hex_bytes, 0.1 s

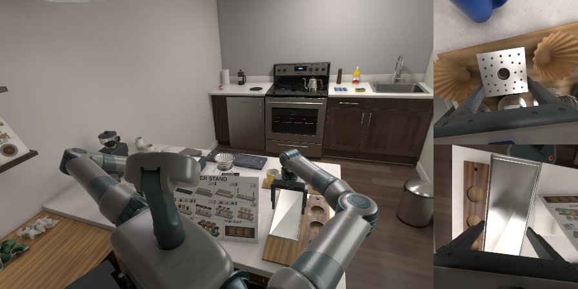R 249 785 869, 0 100 0, -93 0 37, 117. L -451 894 1105, 0 100 0, 44 0 90, 107. Base. Camera 923, -4 45 89, 100 10 0

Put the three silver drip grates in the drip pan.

80080080080080080029C8057F27F58008008003D1800800800
